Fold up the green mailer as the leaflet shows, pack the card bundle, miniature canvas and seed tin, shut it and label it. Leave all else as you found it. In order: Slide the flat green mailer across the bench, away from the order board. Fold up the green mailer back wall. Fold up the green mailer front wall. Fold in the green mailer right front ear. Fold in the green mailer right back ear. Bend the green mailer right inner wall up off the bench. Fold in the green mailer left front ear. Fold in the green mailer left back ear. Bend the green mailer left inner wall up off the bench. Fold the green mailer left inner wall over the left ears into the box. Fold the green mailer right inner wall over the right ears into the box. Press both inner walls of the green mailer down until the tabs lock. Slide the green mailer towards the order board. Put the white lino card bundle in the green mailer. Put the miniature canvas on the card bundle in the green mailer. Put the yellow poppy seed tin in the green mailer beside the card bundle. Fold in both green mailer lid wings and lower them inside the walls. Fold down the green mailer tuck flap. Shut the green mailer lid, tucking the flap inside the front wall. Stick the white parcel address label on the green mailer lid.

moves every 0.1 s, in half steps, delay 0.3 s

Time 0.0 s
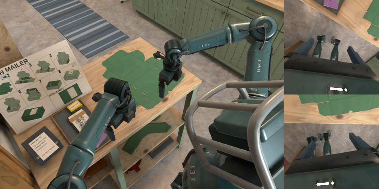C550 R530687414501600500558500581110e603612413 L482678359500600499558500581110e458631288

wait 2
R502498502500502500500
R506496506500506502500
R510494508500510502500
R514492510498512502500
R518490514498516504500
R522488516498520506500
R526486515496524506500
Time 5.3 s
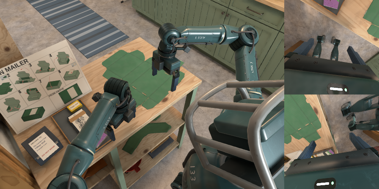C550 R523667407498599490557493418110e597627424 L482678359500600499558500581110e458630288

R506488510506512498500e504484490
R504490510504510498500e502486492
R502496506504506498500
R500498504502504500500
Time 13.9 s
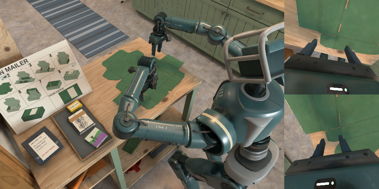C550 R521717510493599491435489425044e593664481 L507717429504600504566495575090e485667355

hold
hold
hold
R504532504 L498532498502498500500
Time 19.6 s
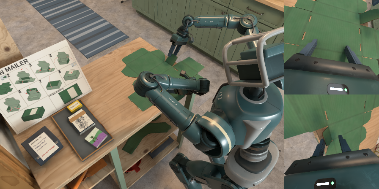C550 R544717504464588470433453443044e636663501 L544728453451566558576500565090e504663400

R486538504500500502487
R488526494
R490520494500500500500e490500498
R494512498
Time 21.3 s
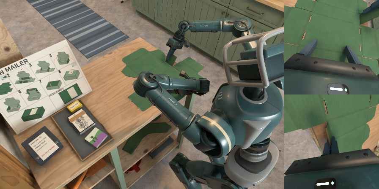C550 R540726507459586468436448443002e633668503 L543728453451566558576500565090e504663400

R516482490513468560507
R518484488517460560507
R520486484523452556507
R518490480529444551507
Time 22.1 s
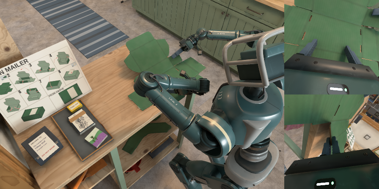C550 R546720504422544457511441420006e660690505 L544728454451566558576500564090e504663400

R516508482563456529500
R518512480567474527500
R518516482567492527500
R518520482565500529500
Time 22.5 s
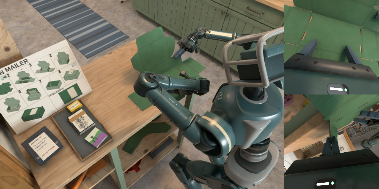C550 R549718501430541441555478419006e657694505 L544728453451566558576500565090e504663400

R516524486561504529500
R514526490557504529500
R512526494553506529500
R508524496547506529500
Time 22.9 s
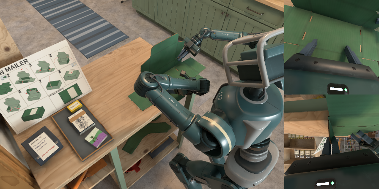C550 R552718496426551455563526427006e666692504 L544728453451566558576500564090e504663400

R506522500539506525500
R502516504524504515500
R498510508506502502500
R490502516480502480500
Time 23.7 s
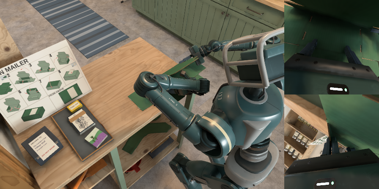C550 R556722493414546478550566443004e677693500 L544728453451566558576500565090e504663400

R479496526439500447511
R485494526445500451500
R497488530453500459497
R525470535475500471500
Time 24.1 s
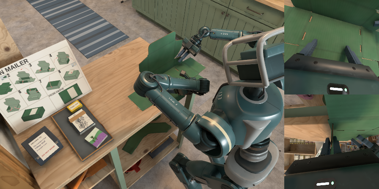C550 R552720498435561454565513425014e660689505 L544728454451566558576500565090e504663400

R555452533500500484500 L498518498494500492497
R578444506526498493497 L492494498488500488500
R587452470542494499500 L482472500482500482497
R589458446550494501497e614458479 L468470505473498475500
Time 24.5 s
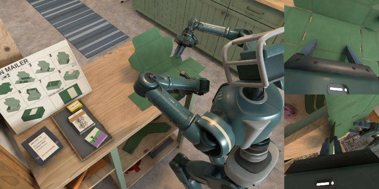C550 R552717504454560434563470428015e644687506 L543728454451566558576500565090e504663400

R585464436550494501500 L460486505463498467497
R562488421540496495497 L456502507457500463500
R538514403528496489500 L456504507457500463497
R522530391518498486500 L456502507459500463500
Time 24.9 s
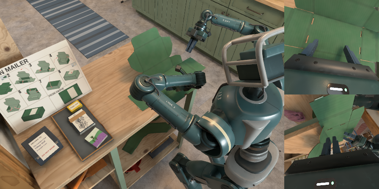C550 R569706500457575451564487424007e663679504 L540724454458577549576500565084e500661392

R516536390514498484500 L456504505459500465497
R511538386514500484500e468474505 L462518503463500469500
R510538388512500484500 L472534503471500475497
R502542390512500486500 L484536502484500484500
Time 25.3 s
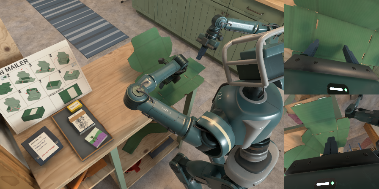C550 R579707481463587468565501424000e673676501 L531724455482596522576500565078e494665385

R490546394510500488500 L494528502494500496497
R462550409506500492500 L498516500
R440550431e380484501 L500514500500500500497
R451536461
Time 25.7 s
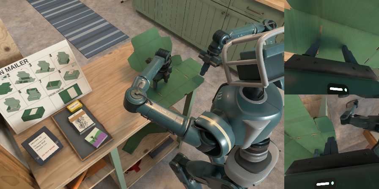C550 R581715458473594477565501424000e663670502 L525729455501600501575499566072e493672387

L500514502502500500497
R494502500
L502514502502500500497
hold
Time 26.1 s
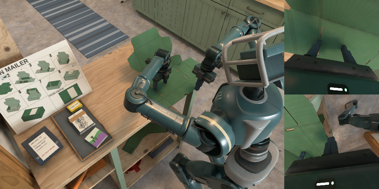C550 R572724443477595480566500425000e641666503 L524730455500600499575500566066e493671387

L502514502502500498497
hold
L502514502502500500497
hold
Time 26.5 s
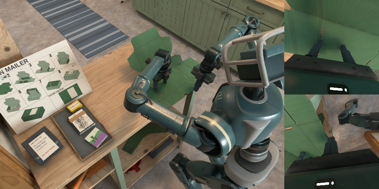C550 R571725442476595480565500424000e640667503 L524730455500600500575501566062e493671387

hold
R500502504
hold
hold
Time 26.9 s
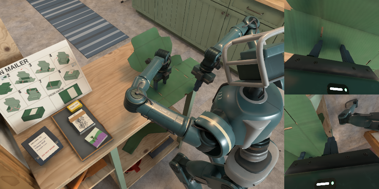C550 R571724443476595480565500424000e641667503 L524730455499600500575501566058e493671387

R498500500
hold
R498510500
R498530496500504498500
R496540496
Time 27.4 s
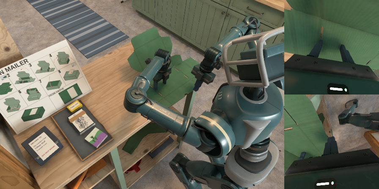C550 R571725443476595480565500424000e641667503 L524730455499600500575500566058e493672387

R496534500500502500500
R494522506
R490510512
R488502514
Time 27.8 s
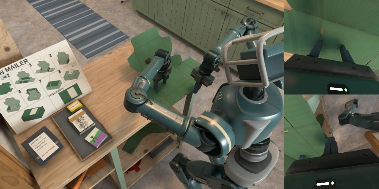C550 R571729442477595480564500423000e639669504 L524730455499600500575500566058e493672387

R492498512
R492492508500502502500
R492480506496502506500 L502514500500500498500
R490468508494500508500
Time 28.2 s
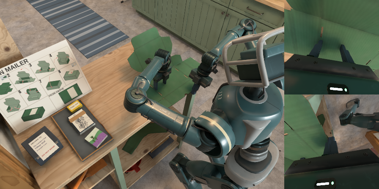C550 R570732444477595480564500423000e638671504 L524730455499600500575500566057e493671387

R488462510494500510500
R484458514494500510500
R480454520494502510500
R477456525494500510500e520492498
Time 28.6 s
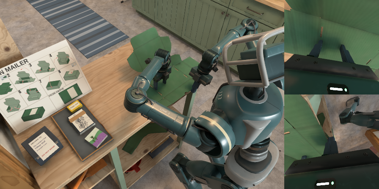C550 R569729445474594478564499423000e641671504 L524730456500600500575500566057e493672387

R475462529492500510500
R471468531490500512500
R471476535490502514500
R469484537490502514500
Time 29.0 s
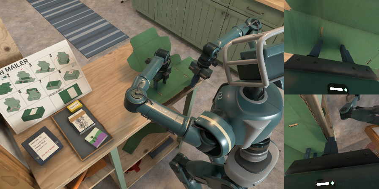C550 R566721448469592474564500423000e645670504 L524730456500600500575500566057e493672387

R469494537490500512500
R469502535490500512500
R471512535492502512500
R475518533492502510500
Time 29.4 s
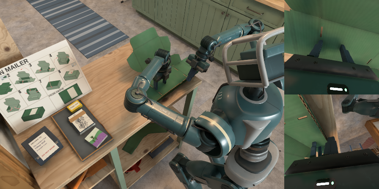C550 R561716454462587468564500423000e649673505 L524730456500600500575500566057e493672387

R477524529494500506500
R482524522498500504500
R486522516
R492516510
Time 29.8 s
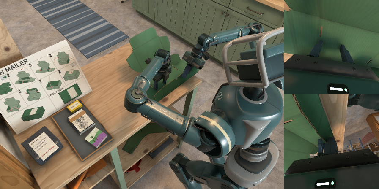C550 R556717460455581463564500423000e651678505 L524730456500600500575500566057e493672387

hold
R516500490
R543484467e532482495
R571480458498500500500
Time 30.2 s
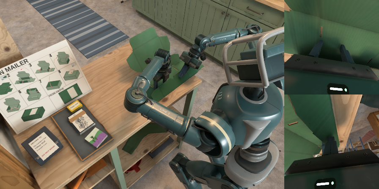C550 R553720464453580462564501423000e650680506 L524730456500600500575500566057e493672387

R589494464496500502500
R594512490494500506500
R588522518492500508500
R585526542490500510500
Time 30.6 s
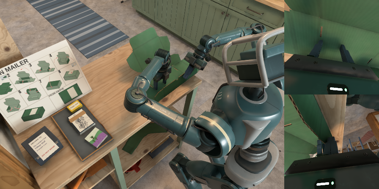C550 R560718459453580462564500423000e657678505 L524730456500600500575500566057e493672387

R583528552490500510500
R551522553492500508500
R497512552
R457502549
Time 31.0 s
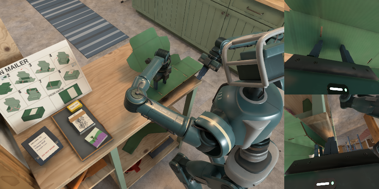C550 R579721461448574458563500423000e681685498 L524730456500600500575500566057e493672387

R449494545e447492529
R453492535500500500500e453490525
R448494523
R448494509504500498500
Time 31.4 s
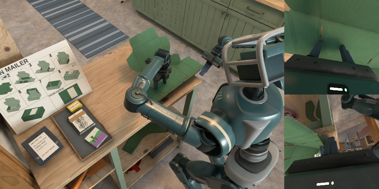C550 R582724471445571455563500423000e687687495 L524730456500600500575500566057e493672387

R446492499508500496500
R450496487510500492500
R454500479508500492500
R459508473508502494500
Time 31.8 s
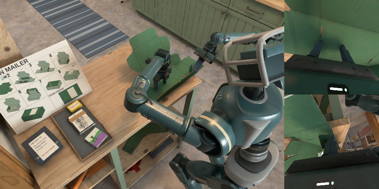C550 R572722477446571456564500423000e677686500 L524730456500600500575500566057e493672387

R467514469506502494500
R475518467504500496500
R483520470502500498500e476494505
R492516480
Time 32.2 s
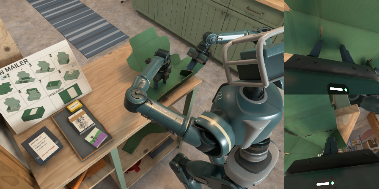C550 R563722473450577460564502423000e665683504 L524730456500600500575500566057e493672387

R498508490
R502494522
R507478568498500500500
R520470602494500502500
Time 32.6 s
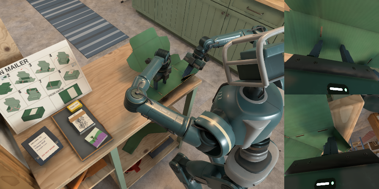C550 R559725467452579462564502423000e659682505 L524730456500600500575500566057e493672387

R536474607490500506500
R542484605490500510500
R538492609490500512500
R518502612492500508500
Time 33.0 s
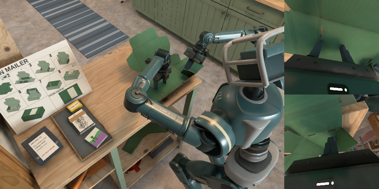C550 R561722479451578461564501423000e663683504 L524730456500600500575500566057e493672387

R490510610e462504509
R458518599e426500518
R432522588e402504518
R435520563500500500500e410508510
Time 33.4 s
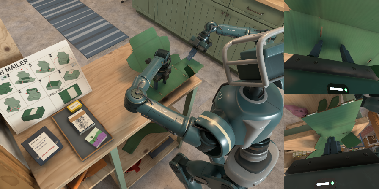C550 R569720501446571455563500423000e669687503 L524730456500600500575500566057e493672387

R461512533e448504505
hold
hold
hold
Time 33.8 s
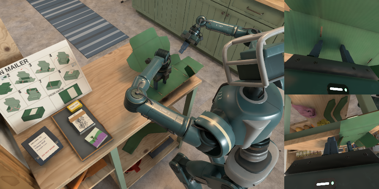C550 R558723519446570454564500423000e652687506 L524730456500600500575500566057e493672387

hold
R498500500
hold
hold
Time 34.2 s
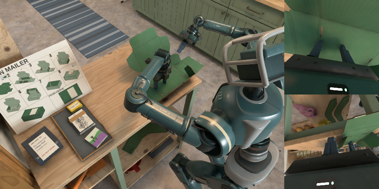C550 R557724520445571455564500423000e651688506 L524730456500600500575500566057e493672387

R498500500
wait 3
R466506489500496500500
R437510477500492500500
R443510465
R473502463
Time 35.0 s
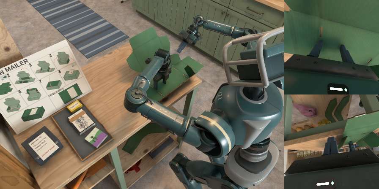C550 R556724520445571455564500423000e650687506 L524730456500600500575500566057e493672387

R505498456
R523496453
R531494453
R529488453
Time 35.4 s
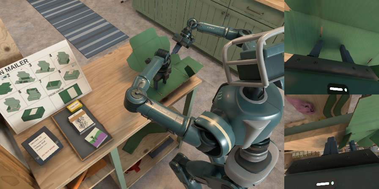C550 R547725513447571453566500425000e643688506 L524730456500600500575500566057e493672387

R519486454502500502500
R509486452506500504500e528484497 Le498506498
R497490452510498500500
R485492452512500498500
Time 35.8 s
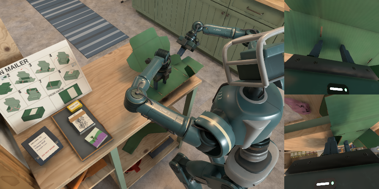C550 R553723503447571454566500425000e652688506 L524730456500600500575500566057e493672387

R473498455514500498500
R467504459514500498500
R463510471510500496500
R465516477506500494500
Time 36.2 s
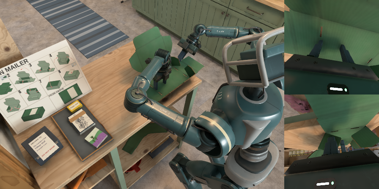C550 R552721493446574459566506425000e656684506 L524730456500600500575500566057e493672387

R468520487504500496500
R474520493
R484514496
R500504500
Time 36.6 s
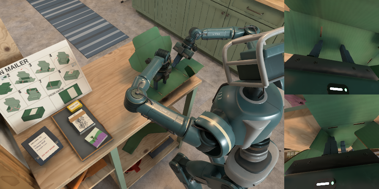C550 R545723487449578465566510426000e649682506 L524730456500600500575500566057e493672387

R544484501496500498500
R588468506494500492500
R607470524504502480500
R601484540517502466500e546464491
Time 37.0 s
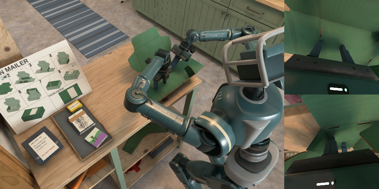C550 R543725486449579465566510426000e645682506 L524730456500600500575500566057e493672387

R589496552527500457500e520456492
R581500558533500455500
R577502562537500455500
R577506562537502455500
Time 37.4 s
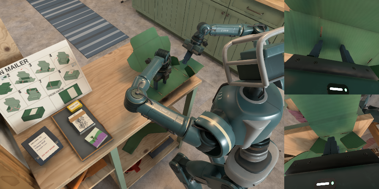C550 R564720492463588470566503425000e658678505 L524730456500600500575500566057e493672387

R573532562529502463500
R563556555519500474500
R541550535510500486500
R514524514
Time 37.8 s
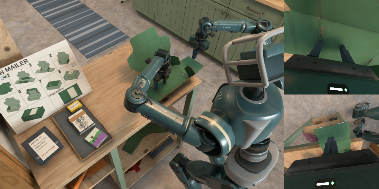C550 R580721504491599493566501425000e659672504 L524730456500600500575500566057e493672387

R502510504502500498500
hold
R498502500
hold
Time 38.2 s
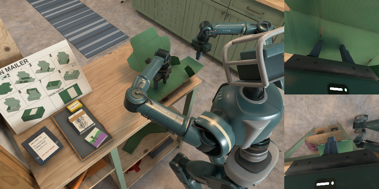C550 R587729510500600500566500425000e662674504 L524730456500600500575500566057e493672387

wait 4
R500502502
hold
hold
hold
R502512500
R502522498
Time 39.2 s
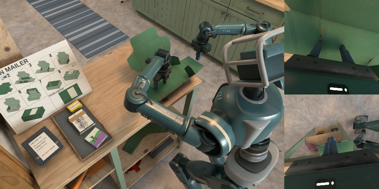C550 R587729510500600500566500425000e661674504 L524730456500600500575500566057e493672387

R494520492
R486506488e490490500
R488496488e490488500
R492488494
R492480494496498506500
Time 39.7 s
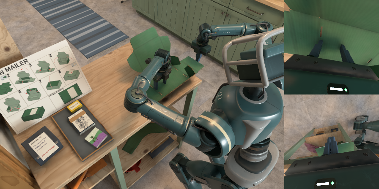C550 R587732510500600500566500425000e661675504 L524730456500600500575500566057e493672387

R490474492490498510500
R490470490486500514500
R488468490484500518500
R484468486482498520500
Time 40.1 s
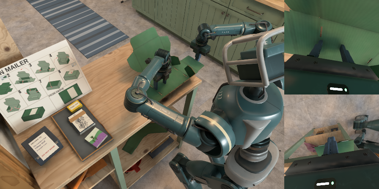C550 R586730508500600500566500425000e660673504 L524730456500600500575500566057e493671387

R482470484480498522500
R480472482480500522500
R480476482480500520500
R478480480484500516500
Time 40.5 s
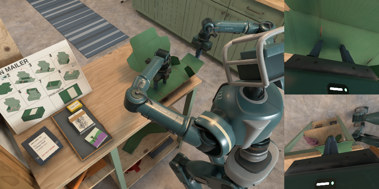C550 R584724507488599490566500425000e664674503 L524730456500600500575500566057e493671387

R476486481488500512500
R474498479
R471510477
R467502471
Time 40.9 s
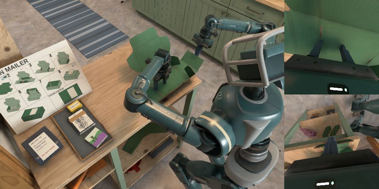C550 R580719504475594478566500425000e667675502 L524730456500600500575500566057e493671387

R461486467
R457474461e464478503
R457472463e466474501
R461472467
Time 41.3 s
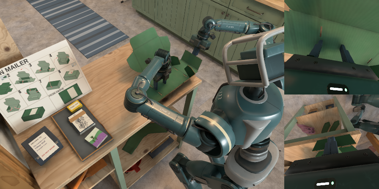C550 R575719499473593476566500425000e664675503 L524730456500600500575500566057e493671387

R463478469
R465482469
R465488471
R467494475
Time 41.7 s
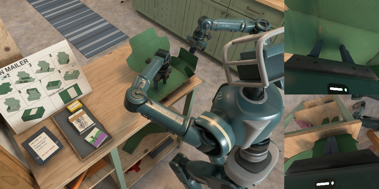C550 R567713491473593476566500425000e656671504 L524730456500600500575500566057e493672387

R478496482
R514482512504500496500
R549462545510500490500
R565444561516500484500
